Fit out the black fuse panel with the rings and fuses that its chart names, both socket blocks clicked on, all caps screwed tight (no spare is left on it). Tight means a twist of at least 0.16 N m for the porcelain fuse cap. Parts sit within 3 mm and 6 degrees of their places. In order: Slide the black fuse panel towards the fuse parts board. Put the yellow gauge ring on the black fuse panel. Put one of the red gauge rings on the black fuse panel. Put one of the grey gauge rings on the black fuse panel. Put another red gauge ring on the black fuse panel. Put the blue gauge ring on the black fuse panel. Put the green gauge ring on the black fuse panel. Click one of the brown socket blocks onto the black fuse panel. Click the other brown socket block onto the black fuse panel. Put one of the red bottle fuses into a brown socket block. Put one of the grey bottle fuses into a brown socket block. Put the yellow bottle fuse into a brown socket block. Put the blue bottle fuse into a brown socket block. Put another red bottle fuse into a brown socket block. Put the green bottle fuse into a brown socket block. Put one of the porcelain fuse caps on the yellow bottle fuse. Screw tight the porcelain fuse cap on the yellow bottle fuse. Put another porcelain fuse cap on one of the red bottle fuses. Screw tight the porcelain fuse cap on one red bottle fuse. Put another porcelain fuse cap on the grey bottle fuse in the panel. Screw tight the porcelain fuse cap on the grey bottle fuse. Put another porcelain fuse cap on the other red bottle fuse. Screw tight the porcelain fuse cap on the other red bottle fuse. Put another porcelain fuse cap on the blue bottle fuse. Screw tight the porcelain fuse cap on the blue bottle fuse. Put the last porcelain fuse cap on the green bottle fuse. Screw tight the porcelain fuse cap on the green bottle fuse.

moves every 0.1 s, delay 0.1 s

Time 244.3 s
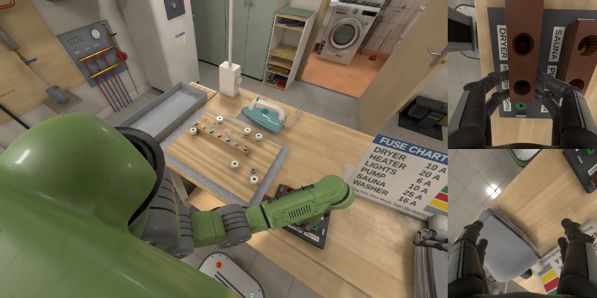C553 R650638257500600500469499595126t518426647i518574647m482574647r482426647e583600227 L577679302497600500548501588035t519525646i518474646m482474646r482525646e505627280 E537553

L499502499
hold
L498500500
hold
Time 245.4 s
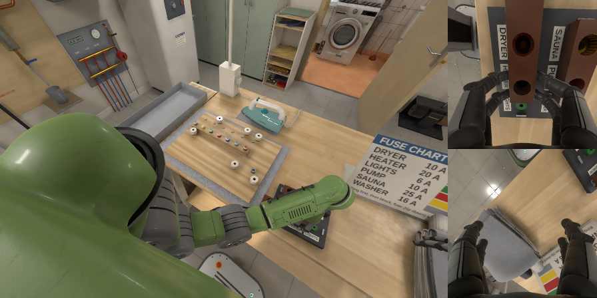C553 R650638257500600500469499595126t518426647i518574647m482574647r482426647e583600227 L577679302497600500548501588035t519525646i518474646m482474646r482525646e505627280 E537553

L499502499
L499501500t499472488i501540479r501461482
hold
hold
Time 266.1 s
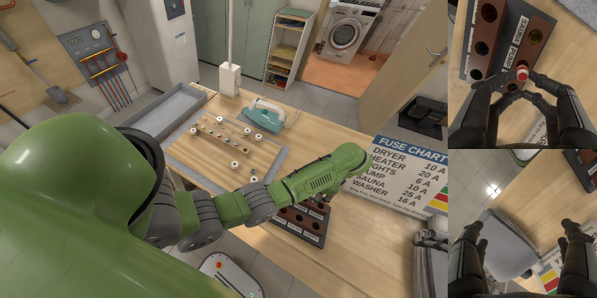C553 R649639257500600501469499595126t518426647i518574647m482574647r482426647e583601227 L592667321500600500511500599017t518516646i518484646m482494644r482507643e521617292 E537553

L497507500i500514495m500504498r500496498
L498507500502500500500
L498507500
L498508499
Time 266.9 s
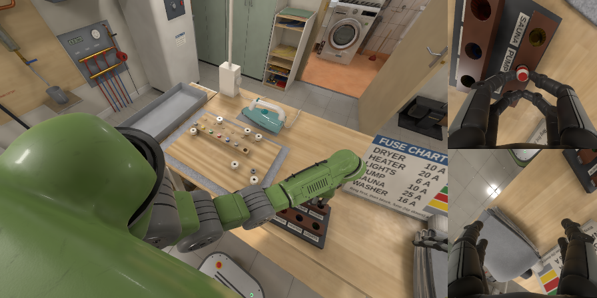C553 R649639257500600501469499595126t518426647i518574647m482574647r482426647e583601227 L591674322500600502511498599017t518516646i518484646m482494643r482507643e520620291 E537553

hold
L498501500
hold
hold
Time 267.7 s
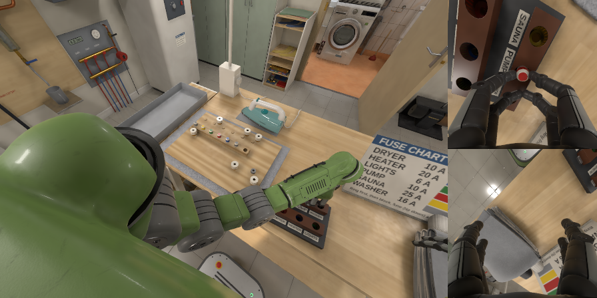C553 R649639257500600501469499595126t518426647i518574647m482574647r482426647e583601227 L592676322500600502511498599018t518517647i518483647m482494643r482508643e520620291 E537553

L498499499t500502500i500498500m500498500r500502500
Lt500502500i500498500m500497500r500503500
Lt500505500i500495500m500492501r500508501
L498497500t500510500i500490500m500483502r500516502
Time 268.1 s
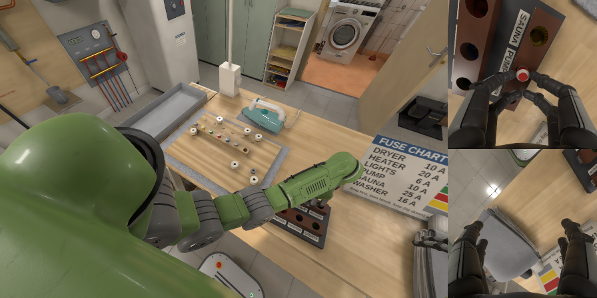C553 R649639257500600501469499595126t518426647i518574647m482574647r482426647e583601227 L591676322500600502511498599023t518520647i518481647m482491644r482510644e520620291 E537553

L498488500t500513500i500487500m500479503r500519503
L495478503t500508500i500491500r500515502
L484476517m500490501r500509501
L470481530499500500500
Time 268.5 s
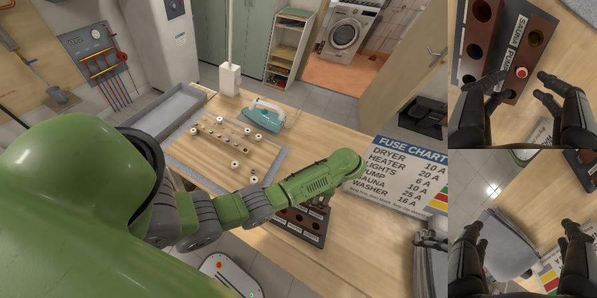C553 R649639257500600501469499595126t518426647i518574647m482574647r482426647e582601227 L590670323500600503511497599047t518532647i518469647m482471647r482529647e520620291 E537553

L461488539
L458493542
L458497543r500501500
L458499543
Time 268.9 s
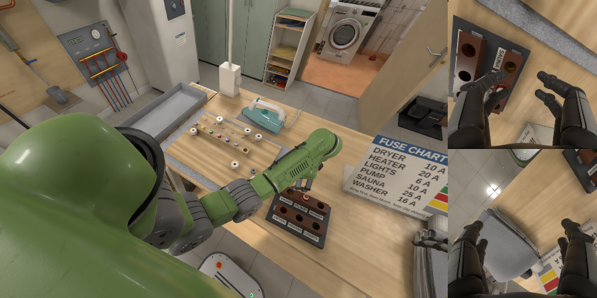C553 R649639257500600501469499595126t518426647i518574647m482574647r482426647e583601227 L575666338501600501511498599048t518532647i518468647m482468647r482532647e512620296 E537553

L458500543
L459500542
L459499542
L458500542
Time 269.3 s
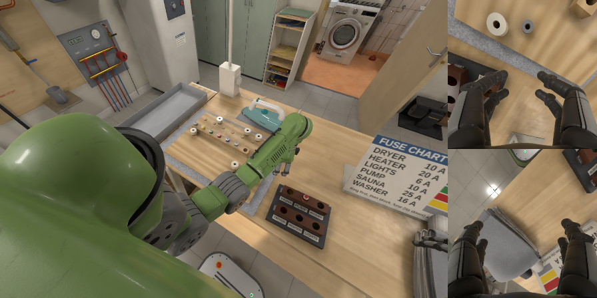C553 R650639257500600501469499595126t518426647i518574647m482574647r482426647e583601227 L559666356500600501511499599048t518532647i518468647m482468647r482532647e504621302 E537553

L458499542500500500500
L459499542
L459499541
L459500542500500500500
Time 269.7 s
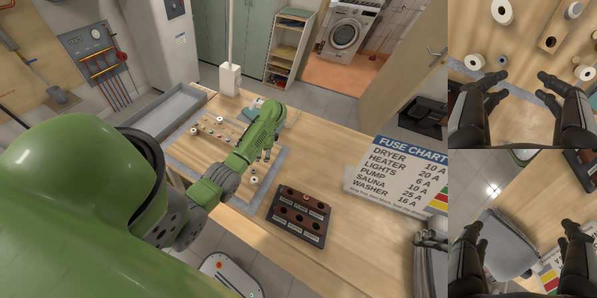C553 R650639257500600501469499595126t518426647i518574647m482574647r482426647e583601227 L542666373501600500511500599048t518532647i518468647m482468647r482532647e499619310 E537553

L458501542
L460501540
L466504533
L475506525
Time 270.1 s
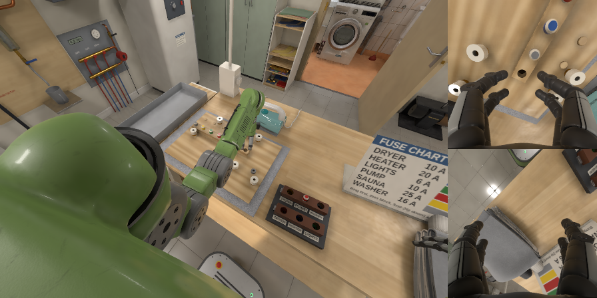C553 R650639257500600501469499595126t518426647i518574647m482574647r482426647e583601226 L526667389501600500511500599048t518532647i518468647m482468647r482532647e493616319 E537553

L486505513
hold
hold
hold
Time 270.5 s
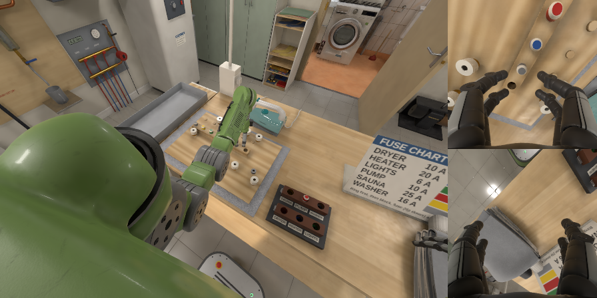C553 R650639257500600500469500595126t518426647i518574647m482574647r482426647e583601226 L521669394501600500511500599048t518532647i518468647m482468647r482532647e491615323 E537553

hold
hold
L500499499
hold
hold
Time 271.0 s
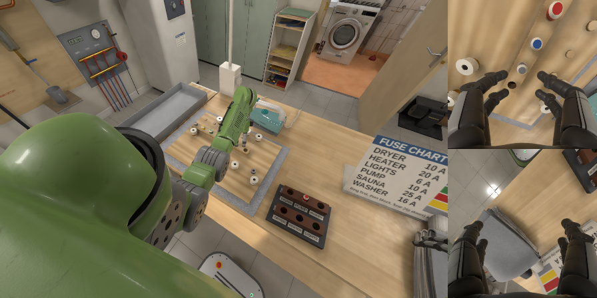C553 R650639257500600500469500595126t518426647i518574647m482574647r482426647e583601226 L521669394500600500511500599048t518532647i518468647m482468647r482532647e491615323 E537553

hold
L499510499t500494500i500506500m500506500r500494500
L498520499t500488500i500512500m500511500r500489500
L498521498499499500500t500487500i500513500m500512500r500488500
L499513499t500488500i500513500m500512500r500488500
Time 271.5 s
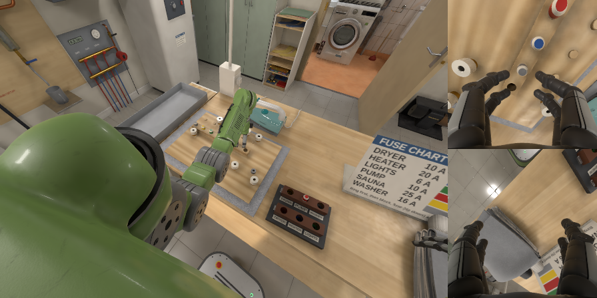C553 R650639257500600501469499595126t518426647i518574647m482574647r482426647e583601227 L521673394500600500511500599037t518526647i518473647m482473647r482527647e491616323 E537553

L499506499500500500500t500494500i500506500m500505500r500495500
Lt500496500i500505500m500505500r500495500
Lt500495498i500507497m500505498r500495498
Lt500489495i500517493m500514494r500486494
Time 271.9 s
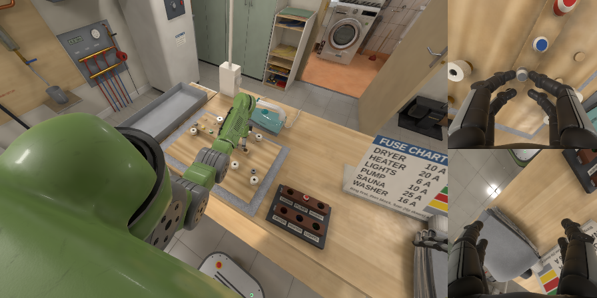C553 R650639257500600500469500595126t518426647i518574647m482574647r482426647e583601226 L521676394500600500511500599019t518517647i518482647m482482647r482518647e491617323 E537553

Lt500484493i500524489m500519491r500481491
Lt500485494i500521491m500514494r500487494
Lt500486494m500507497r500493497
L499497499t500487495i500520492m500506498r500494498
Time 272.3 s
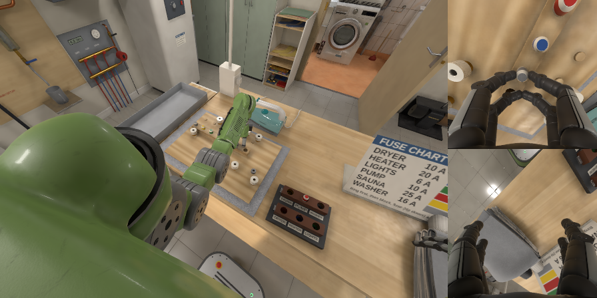C553 R650639257500600500469500595126t518426647i518574647m482574647r482426647e583601226 L521676394500600500511500599016t518515647i518483647m482494642r482506642e491617323 E537553

L499487499i500519492m500505498r500495498
L501474498t500488495i500518493
L508463491i500517493m500504498r500496498
L517461481t500489496i500516494m500503499r500497499
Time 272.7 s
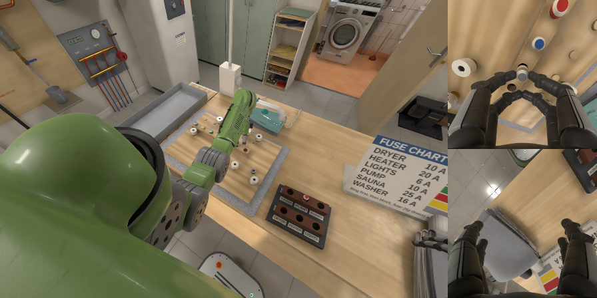C553 R650639257500600500469500595126t518426647i518574647m482574647r482426647e583601226 L521670394500600500511500599016t518515647i518483647m482494642r482506642e491616323 E537553

L529471470
L537485463
L541496459t500490496i500515494m500502499r500498499
L542499459
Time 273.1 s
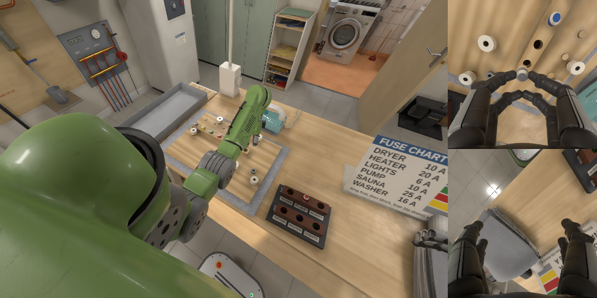C553 R650639257500600500469500595126t518426647i518574647m482574647r482426647e583601227 L534660382500600500511500599016t518516647i518483647m482494643r482507643e495615317 E537553

L542500458i500514495
L541499459m500502499
L540499459r500498499
L540499458
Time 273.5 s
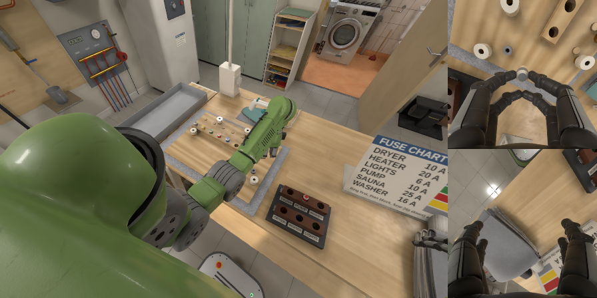C553 R650639257500600500469500595126t518426647i518574647m482574647r482426647e583601227 L551660365500600500511500599017t518516647i518483647m482493643r482507643e501617309 E537553

L540499458
L540499459
L540500459
L541499460
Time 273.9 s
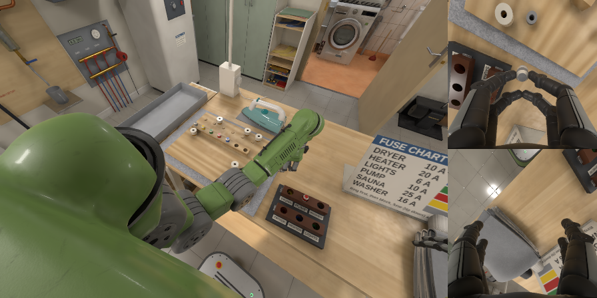C553 R650639257500600500469500595126t518426647i518574647m482574647r482426647e583601227 L569660349500600500511500599017t518516647i518483647m482493643r482507643e509617303 E537553

L540499460
L540499459
L539499459
L539499459
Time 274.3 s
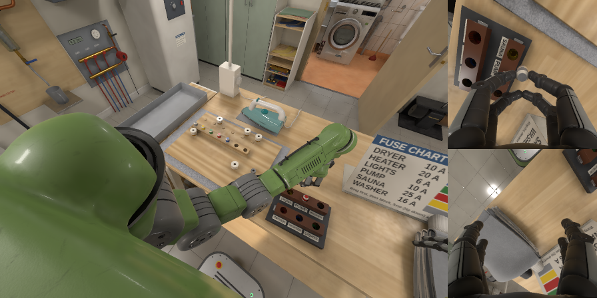C553 R650639257500600500469500595126t518426647i518574647m482574647r482426647e583601227 L586660332500600500511500599017t518516647i518483647m482493643r482507643e518616298 E537553

L539501460
L538505462
L528512471
L517518482
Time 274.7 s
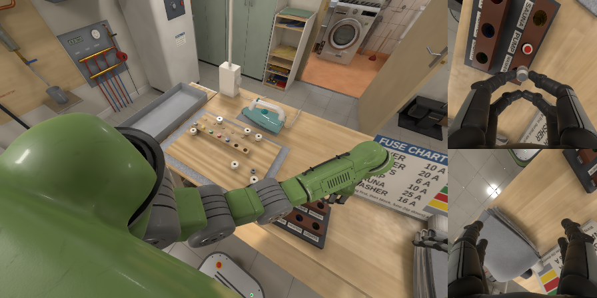C553 R649639257500600500469500595126t518426647i518574647m482574647r482426647e583601227 L601661318499600500511500599017t518516647i518483647m482493643r482507643e529611292 E537553

L506514492
L500505499500500499500
L497500501
hold
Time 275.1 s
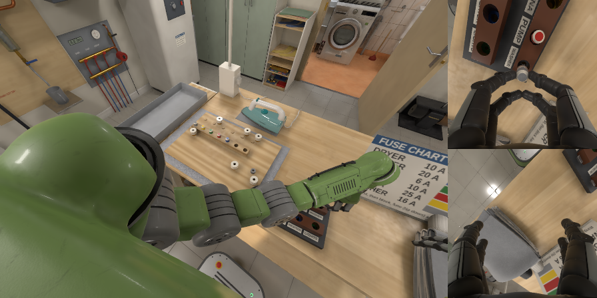C553 R649639257500600501469499595126t518426647i518574647m482574647r482426647e582601227 L606666314500600500511500599017t518516647i518483647m482493643r482507643e532611290 E537553

hold
hold
L498499501
hold
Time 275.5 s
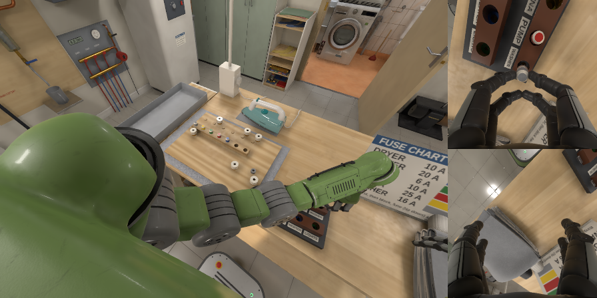C553 R649639257500600501469499595126t518426647i518574647m482574647r482426647e582601227 L606667314500600500511500599017t518516647i518483647m482493643r482507643e532611290 E537553

hold
hold
L498502500
L498505500500500501500
L499507500500500502500
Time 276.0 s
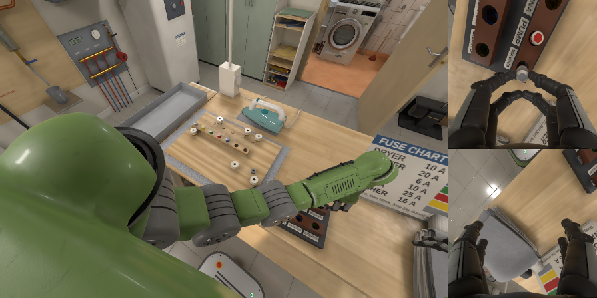C553 R649639257500600501469499595126t518426647i518574647m482574647r482426647e583601227 L605667314500600500511500599017t518516647i518483647m482493643r482507643e532611290 E537553

L499507500
L499508500
L498509499
L498509500
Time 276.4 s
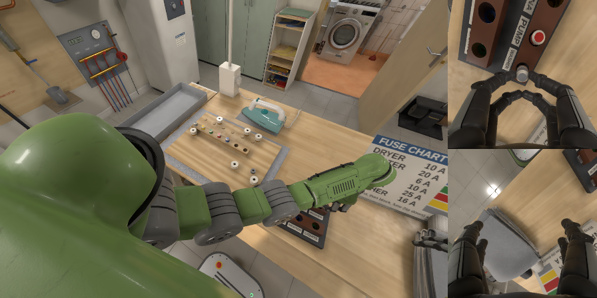C553 R649639257500600501469499595126t518426647i518574647m482574647r482426647e582601227 L605671314498600500511501599017t518516647i518483647m482493643r482507643e533610291 E537553

L498509499
L498509500
L499507500
L498505500
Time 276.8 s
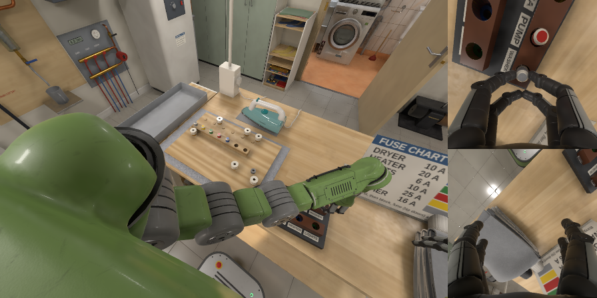C553 R649639257500600501469499595126t518426647i518574647m482574647r482426647e582601227 L605675314498600500511500599017t518516647i518483647m482493643r482507643e533611291 E537553

hold
hold
Lt500492497i500511496
L498501500t500497499i500504499m500501500r500499500
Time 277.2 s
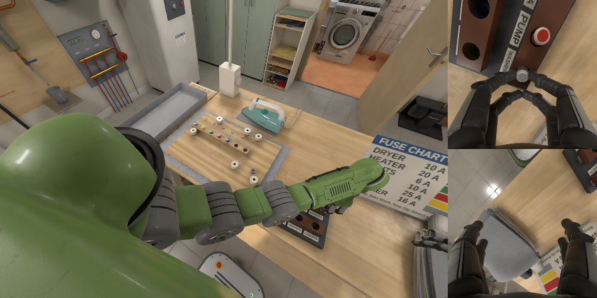C553 R649639257500600501469499595126t518426647i518574647m482574647r482426647e583601227 L605676314498600500511500599017t518516647i518483647m482493643r482507643e533611291 E537553

Lt500501500i500499500m500499500r500501500
Lt500502500i500499500m500498500r500502500
L498500499t500502500i500499500m500498500r500502500
L499499499500500500500t500502500i500498500m500497500r500503500
Lt500505500i500494500m500492501r500507501
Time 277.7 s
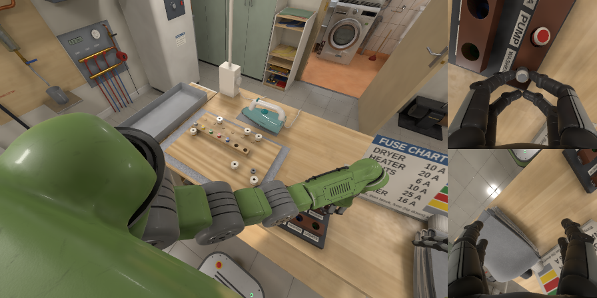C553 R649639257500600501469499595126t518426647i518574647m482574647r482426647e583601227 L605676314498600500511500599021t518518647i518481647m482492643r482509643e533611291 E537553

L498497500t500512500i500487500m500484503r500515503
L497488500t500513500i500487500m500481503r500519503
L495478503500499500500i500492500m500485502r500516502
L484474513500495499500m500491501r500510501
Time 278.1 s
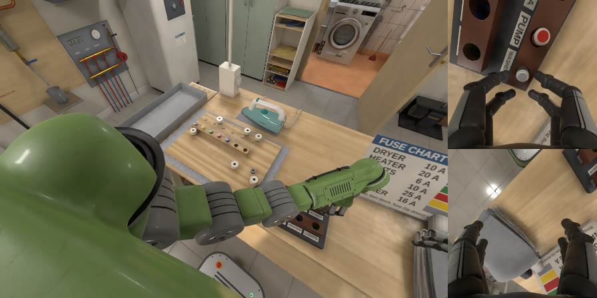C553 R649639257500600501469499595126t518426647i518574647m482574647r482426647e582601227 L605675314498600500511500599042t518529647i518471647m482478646r482522645e532611291 E537553

L470477524500491499500m500495501
L460484532500489498500
L456490536500488498500
L455496537500487498500m500499500r500501500
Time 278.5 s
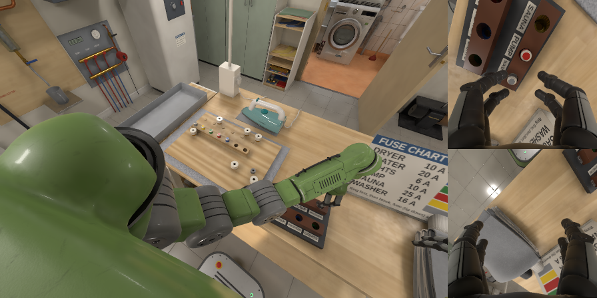C553 R649639257500600501469499595126t518426647i518574647m482574647r482426647e582601227 L596666323500600500501500600049t518533647i518468647m482468647r482531646e524616293 E537553

L456499537500486498500
L456500537500486498500
L456500537500486498500
L456500537501485498500
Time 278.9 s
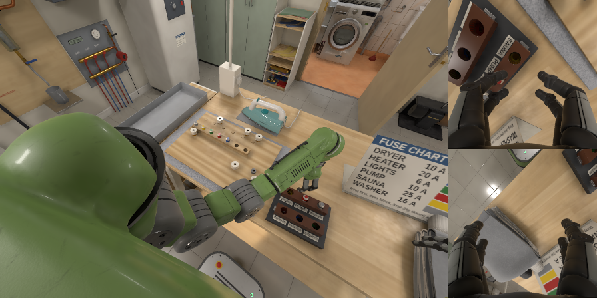C553 R650639257500600501469499595126t518426647i518574647m482574647r482426647e583601227 L578665337505600501482500598049t518533647i518468647m482468647r482532646e512622297 E537553

L455500537501485498500
L455500536501485498500
L456499537501485498500
L456500536502485498500
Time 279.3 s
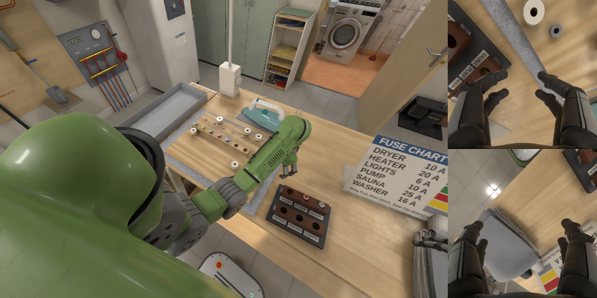C553 R650639257500600501469499595126t518426647i518574647m482574647r482426647e583601227 L561665352508600503462501592049t518533647i518468647m482467647r482532646e502626300 E537553

L456500536502484498500
L457500536502484498500
L457499536502484498500
L457499536502485498500
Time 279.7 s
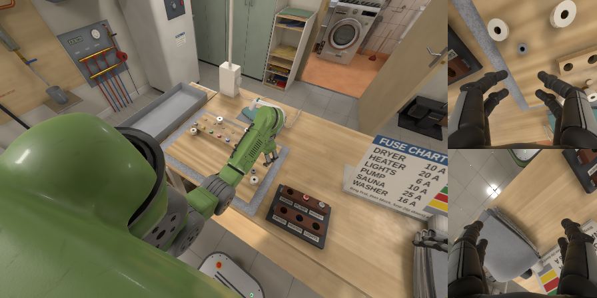C553 R650639257500600501469499595126t518426647i518574647m482574647r482426647e583601227 L543665367511599507442501582049t518533647i518468647m482467647r482532646e494628304 E537553

L456500536503485498500
L457500535503485498500
L457499535503484498500
L457499535503484499500
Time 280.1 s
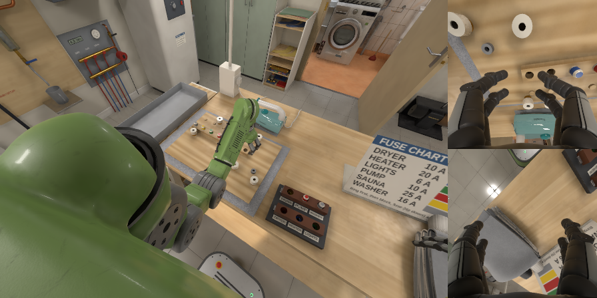C553 R650639257500600501469499595126t518426647i518574647m482574647r482426647e583601227 L526665382512599512426501567049t518533647i518468647m482467647r482532646e487629308 E537553

L457499536503485499500
L457500536503485499500
L457499536504485499500
L457499535504486499500
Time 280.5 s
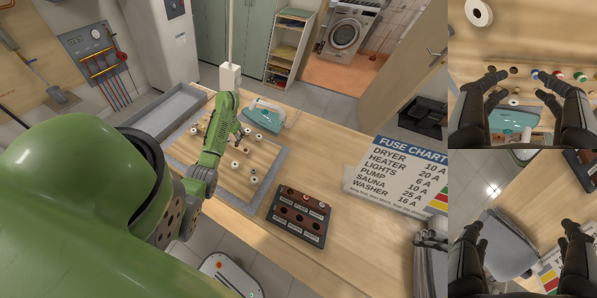C553 R650639257500600501469499595126t518426647i518574647m482574647r482426647e583601227 L508665397511598518413501549049t518533647i518468647m482467647r482532646e482627315 E537553

L458499535503486499500
L458499535503486499500
L458499535504487499500
L458500535504487500500
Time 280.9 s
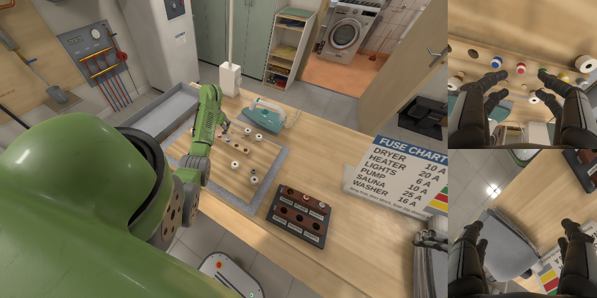C553 R650639257500600501469499595126t518426647i518574647m482574647r482426647e583601226 L491665412508597523405501531049t518533647i518468647m482467647r482532646e476624323 E537553

L460502534503488500500
L466504528503490500500
L475505520503492500500
L487504510
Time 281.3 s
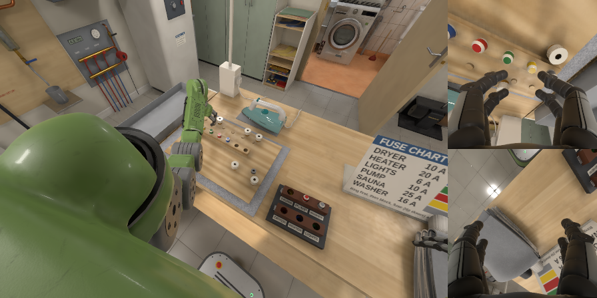C553 R650639257500600500469500595126t518426647i518574647m482574647r482426647e583601226 L474666426505596528401501515049t518533647i518468647m482467647r482532646e470617332 E537553

L496500503
hold
hold
hold
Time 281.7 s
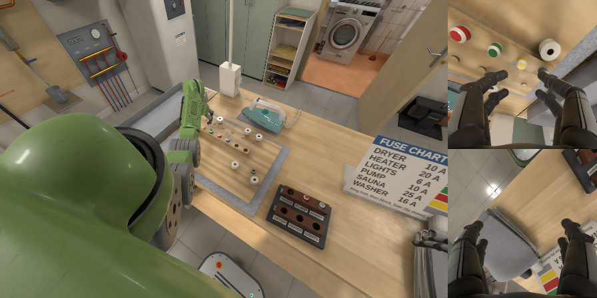C553 R650639257500600500469500595126t518426647i518574647m482574647r482426647e583601226 L471667429504596529401500511049t518533647i518468647m482467647r482532646e469616333 E537553

hold
L501500498
hold
L501499497
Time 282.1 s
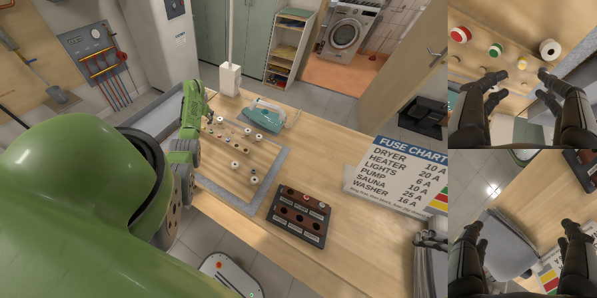C553 R650639257500600500469500595126t518426647i518574647m482574647r482426647e583601226 L471667428503595530401500511049t518533647i518468647m482467647r482532646e469616333 E537553

hold
hold
L500510499t500497500i500503500m500503500r500498501
L500520499t500492500i500509500m500508500r500493501
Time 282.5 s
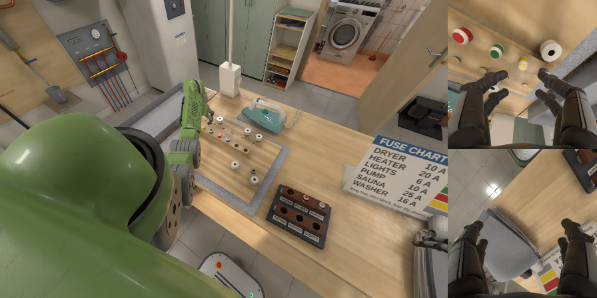C553 R650639257500600500469500595126t518426647i518574647m482574647r482426647e583601226 L471667428503595530401500511049t518533647i518468647m482467647r482532646e469616333 E537553

L500521498t500487500i500513500m500513500r500488500
L499513499t500487500i500513500m500513500r500487500
Lt500494499i500505499m500506499r500493499
Lt500494498i500509497m500509497r500490497
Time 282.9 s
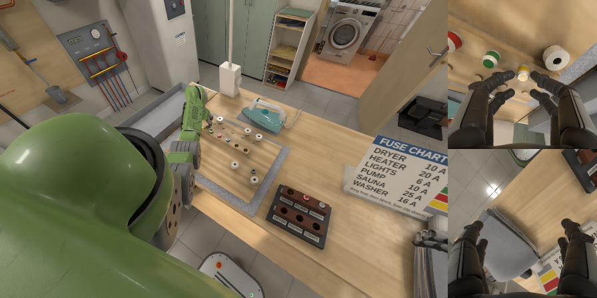C553 R650639257500600500469500595126t518426647i518574647m482574647r482426647e583601226 L471675428504596529401500511022t518519647i518481647m482480647r482520647e469617332 E537553

L500498499t500488495i500518493m500518493r500482493
Lt500482493i500526489m500525489r500475489
Lt500482493i500525489
Lt500482492i500525489m500513494r500487494
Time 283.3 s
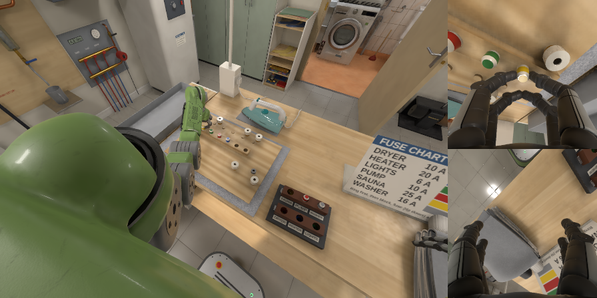C553 R650639257500600500469500595126t518426647i518574647m482574647r482426647e583601226 L471675428504595530401500511016t518516646i518484646m482495642r482506642e469617332 E537553

hold
L500497498
L500486498
L501474498
L506462494
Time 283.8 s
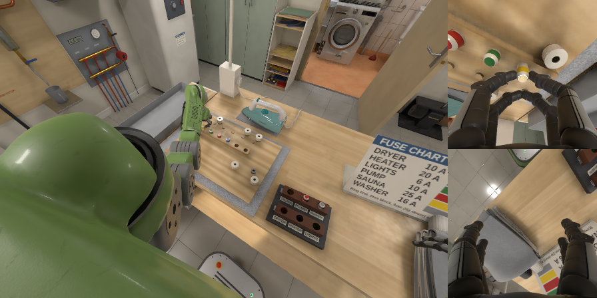C553 R650639257500600500469500595126t518426647i518574647m482574647r482426647e583601226 L471672428503595530401500511016t518516646i518484646m482495642r482506642e469618332 E537553

L513458486
L525470474
L537488464
L543499459
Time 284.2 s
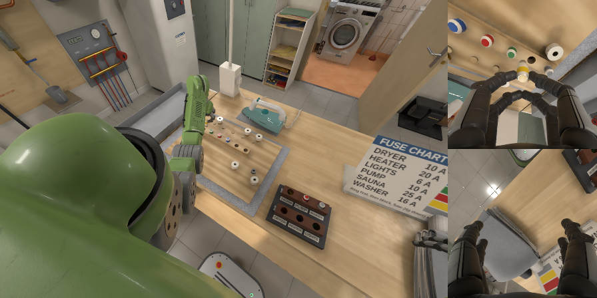C553 R650639257500600500469500595126t518426647i518574647m482574647r482426647e583601226 L478659421503595530401500511016t518516646i518484646m482495642r482506642e472619329 E537553

L544499458
L543500458
L544500458
L543500458
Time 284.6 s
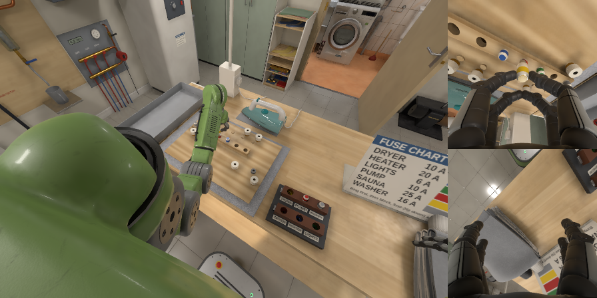C553 R650639257500600500469500595126t518426647i518574647m482574647r482426647e583601227 L496659405503595530401500511016t518516646i518484646m482495642r482506642e478627317 E537553

L543501458
L543501458
L544500458
L543500458
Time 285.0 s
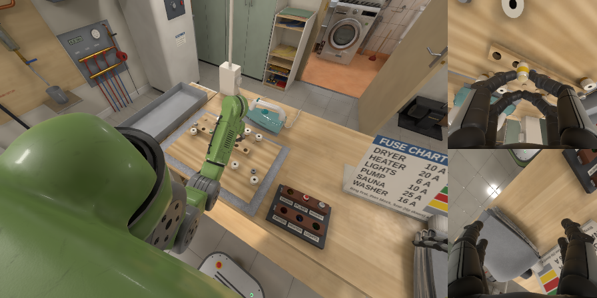C553 R650639257500600500469500595126t518426647i518574647m482574647r482426647e583601227 L514659389503595530401500511016t518516646i518484646m482495642r482506642e484631307 E537553

L543500458
L542500459
L542500459499500500500
L542500459
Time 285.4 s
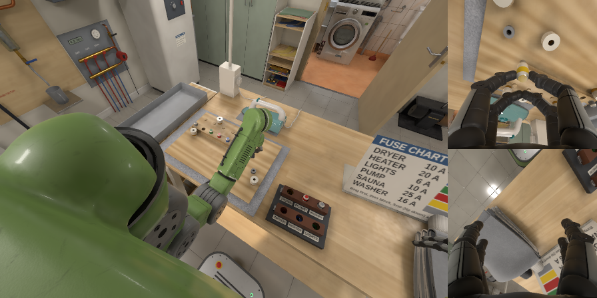C553 R650639257500600500469500595126t518426647i518574647m482574647r482426647e583601227 L532659372503595530401500511016t518516646i518484646m482495642r482506642e488633298 E537553

L542500459
L542499459
L542499459
L542499459
